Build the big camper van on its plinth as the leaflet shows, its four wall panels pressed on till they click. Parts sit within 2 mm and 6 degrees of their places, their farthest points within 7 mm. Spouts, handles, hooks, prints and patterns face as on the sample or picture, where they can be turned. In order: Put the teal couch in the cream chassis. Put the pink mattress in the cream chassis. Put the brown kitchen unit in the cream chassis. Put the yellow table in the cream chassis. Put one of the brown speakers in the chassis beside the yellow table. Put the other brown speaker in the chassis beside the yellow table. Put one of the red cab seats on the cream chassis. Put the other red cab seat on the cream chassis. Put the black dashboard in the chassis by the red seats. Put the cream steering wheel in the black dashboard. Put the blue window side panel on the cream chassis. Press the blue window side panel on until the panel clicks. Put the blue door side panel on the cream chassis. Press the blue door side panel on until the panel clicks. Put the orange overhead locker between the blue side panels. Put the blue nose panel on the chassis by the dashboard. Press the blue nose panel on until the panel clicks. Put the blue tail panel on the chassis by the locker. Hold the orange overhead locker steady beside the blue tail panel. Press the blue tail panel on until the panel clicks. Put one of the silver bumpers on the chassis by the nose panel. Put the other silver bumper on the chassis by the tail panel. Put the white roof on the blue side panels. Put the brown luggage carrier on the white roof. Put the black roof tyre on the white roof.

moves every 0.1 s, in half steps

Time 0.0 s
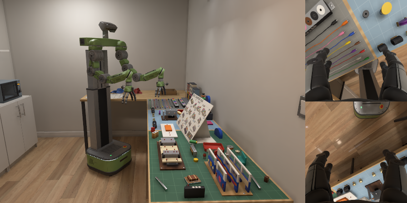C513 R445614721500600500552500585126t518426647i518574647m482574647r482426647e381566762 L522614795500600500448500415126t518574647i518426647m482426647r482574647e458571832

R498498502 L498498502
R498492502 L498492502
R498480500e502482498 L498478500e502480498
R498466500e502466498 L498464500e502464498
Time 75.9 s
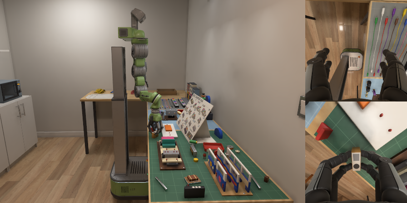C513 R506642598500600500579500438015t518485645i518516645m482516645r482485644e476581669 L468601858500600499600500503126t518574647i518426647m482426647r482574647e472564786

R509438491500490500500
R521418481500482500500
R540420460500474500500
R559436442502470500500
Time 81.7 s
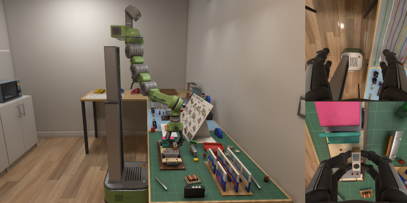C513 R534635530502600500600498503015t518485645i518516645m482516645r482485644e494562596 L458601830500600499600500504126t518574647i518426647m482426647r482574647e462564759

hold
R498500502
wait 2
Rt500515493i500476489m500476488r500523489
Rt500499500i500499500m500499500r500501500
Ri500501500m500501500r500499500
Rt500499500i500501500m500501500r500499500
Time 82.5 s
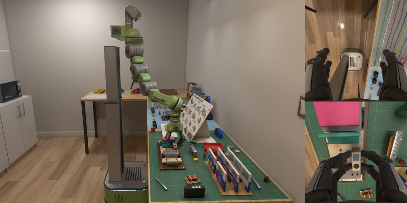C513 R534635531502600500600498503019t518483645i518518645m482518646r482483645e494562596 L458601830500600499600500504126t518574647i518426647m482426647r482574647e462564759

Rt500499500i500501500m500501500r500499500
Rt500498500i500501500m500501500r500499500
Rr500499500
hold
R498488500
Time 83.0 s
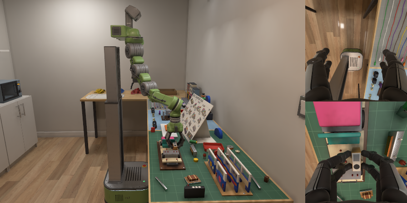C513 R534636531502600500600498503023t518481645i518520645m482520646r482482645e494562596 L458601830500600499600500504126t518574647i518426647m482426647r482574647e462564759

R498472500t500501500
R498464502t500499500i500501500m500502500r500498500
R500466502t500497501i500502501m500503501r500497501
R500476502i500503501r500496501
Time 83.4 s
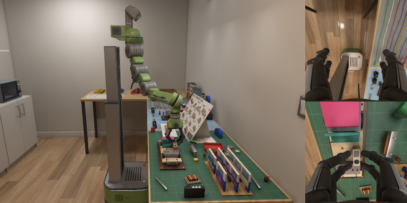C513 R534629531502600500600498503024t518480645i518520646m482521646r482480645e494562597 L458601830500600499600500504126t518574647i518426647m482426647r482574647e462564759

R498488502t500497501m500502501r500497501
R498496500t500498501i500502500
Rm500501500
Ri500501500
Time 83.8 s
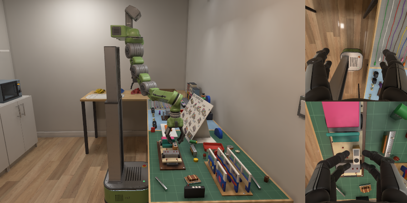C513 R534628531502600500600498503030t518477646i518523646m482523647r482478646e494562597 L458601830500600499600500504126t518574647i518426647m482426647r482574647e462564759

R498488502500498500500t500494500i500506500m500506500r500494500
R500470504500496500500t500489500i500512500m500512500r500488500
R507448520500492500500t500484500i500516500m500516500r500483500
R517432547500484500500t500484500i500517500m500517500r500482500
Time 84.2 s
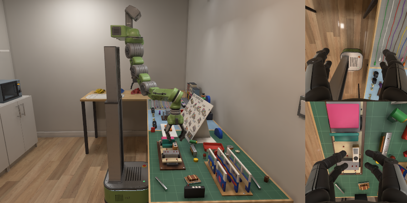C513 R534622532502600500600498506051t518466647i518533646m482533647r482467646e494562598 L458601830500600500600500504126t518574647i518426647m482426647r482574647e462564759

R527430575500478500500
R536444596500476500500
R539456608500474500500r500498500
R541462612502470502500
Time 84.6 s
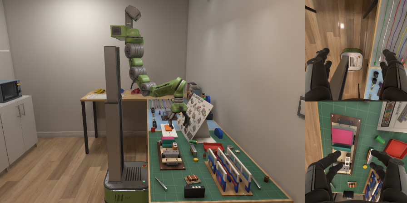C513 R541610551502600499597498524073t518456647i518544646m482544647r482455646e493566610 L458601831500600500600500504126t518574647i518426647m482426647r482574647e462564758

R539464610502470502500
R539466610502468502500
R539468610502466500500
R537468610502466500500
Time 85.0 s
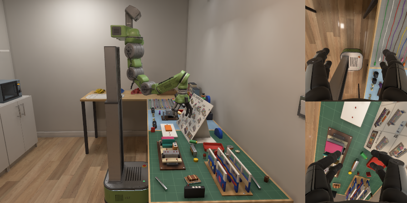C513 R550602574502600500589499546073t518456647i518545646m482544647r482455646e494566621 L458601831500600499600500504126t518574647i518426647m482426647r482574647e462564758

R535468612502466502500
R537466614502464502500
R535468612502462500500
R531470612502462500500
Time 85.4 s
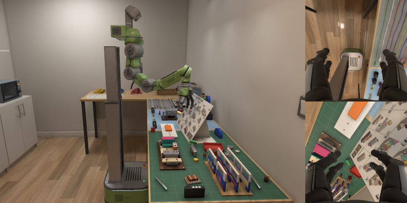C513 R558595598501600500574499567073t518456647i518545646m482544647r482455646e494561630 L458601831500600499600500504126t518574647i518426647m482426647r482574647e462564758

R523476615502462500500
R511486618502460500500
R497496618502460500500
R485506617502462500500
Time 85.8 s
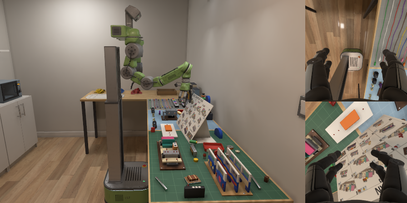C513 R561592623501600500551499586073t518456647i518545646m482544647r482455646e491558639 L458601831500600499600500504126t518574647i518426647m482426647r482574647e462564758

R479512615502460502500
R475516616500460502500
R475518616500460500500
R473518616502460500500
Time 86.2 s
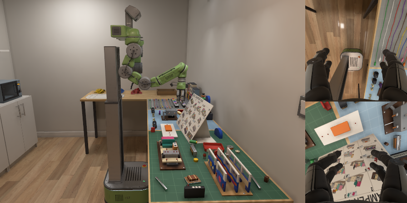C513 R556595649501600499524500597073t518456647i518545646m482544647r482455646e485561645 L458601831500600499600500504126t518574647i518426647m482426647r482574647e462564758

R473518614502462500500
R475520616502462500500
R475520616502462502500
R475520616502462502500
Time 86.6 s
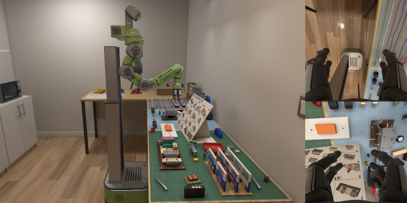C513 R551599674500600499495501600073t518456647i518545646m482544647r482455646e483564650 L458601831500600499600500504126t518574647i518426647m482426647r482574647e462564758

R477520616502462500500
R477520616502462500500
R479520615502464500500
R479520615502466500500
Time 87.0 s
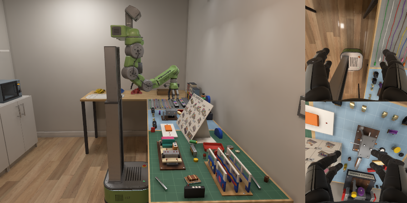C513 R546604699500600499468501595073t518456647i518545646m482544647r482455646e486566658 L458601831500600499600500504126t518574647i518426647m482426647r482574647e462564758

R481520615502468500500
R481520615502468500500
R479522615504470500500
R479522615504472500500
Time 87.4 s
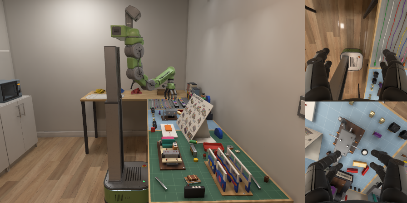C513 R542608724500600499447501585073t518456647i518545646m482544647r482455646e491567671 L458602831500600499600500504126t518574647i518426647m482426647r482574647e462564758

R481526613502472500500
R481532611502474500500
R484544595504478500500
R488558569504480500500
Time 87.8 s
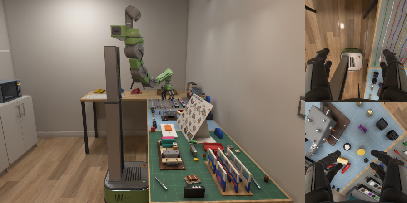C513 R538616748499600499432501573073t518456647i518545646m482544647r482455646e495563686 L458602831500600499600500504126t518574647i518426647m482426647r482574647e462564758

R494560538504486498500
R499546514504494498500
R500526500
R500510498
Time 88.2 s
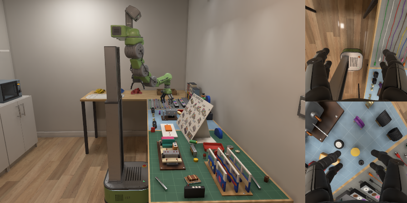C513 R537626753500600499427500568073t518456647i518545646m482544647r482455646e495563689 L458602831500600499600500504126t518574647i518426647m482426647r482574647e462564758

hold
hold
hold
hold
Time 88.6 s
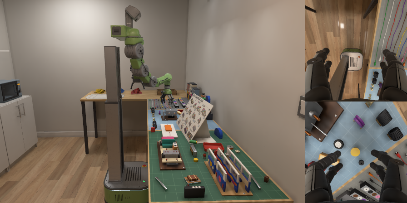C513 R537627753500600500427500568073t518456647i518545646m482544647r482455646e495563689 L458602831500600499600500504126t518574647i518426647m482426647r482574647e462564758

hold
R500496494
hold
R498498496
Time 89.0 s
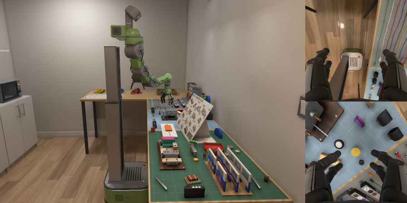C513 R538626753500600500427500568073t518456647i518545646m482544647r482455646e495563688 L458602831500600499600500504126t518574647i518426647m482426647r482574647e462564758

hold
hold
R500518500t500503500i500497500m500497500r500503500
R504538500t500508500i500491500m500492500r500509500
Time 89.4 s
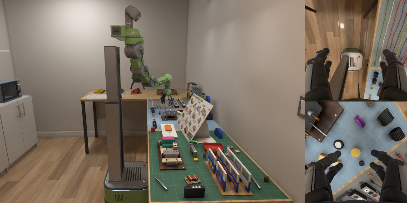C513 R538629753500600500427500568070t518457647i518543646m482543647r482457646e495563688 L458602831500600499600500504126t518574647i518426647m482426647r482574647e462564758

R506558502500500500500t500512500i500488500m500488500r500512500
R506568502t500512500i500488500m500488500r500512500
R502554500t500512500i500488500m500488500r500512500
R500532498t500512500i500488500m500488500r500512500
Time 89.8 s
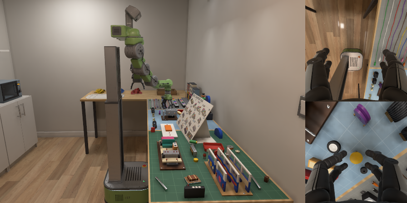C513 R539641754500600499427500568040t518472647i518529647m482529647r482471646e497562691 L458602831500600499600500504126t518574647i518426647m482426647r482574647e462564758

R498514498t500512500i500488500m500488500r500512500
Rt500505500i500490500m500493500r500510500
R498500496t500505500i500495500m500494500r500505500
Rt500502500i500499500m500498500r500501500
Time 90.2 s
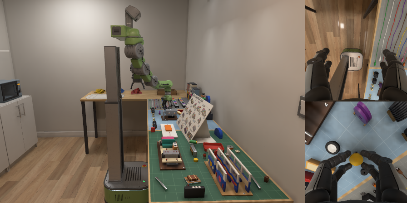C513 R539643753500600500427500568021t518482647i518519647m482519647r482481646e497562691 L458601831500600499600500504126t518574647i518426647m482426647r482574647e462564758

Rt500506498i500495498m500493498r500505498
Rt500501500i500498500m500498500r500502500
Rt500503499i500496499m500496499r500504499
Rt500504499i500495499m500494498r500505499
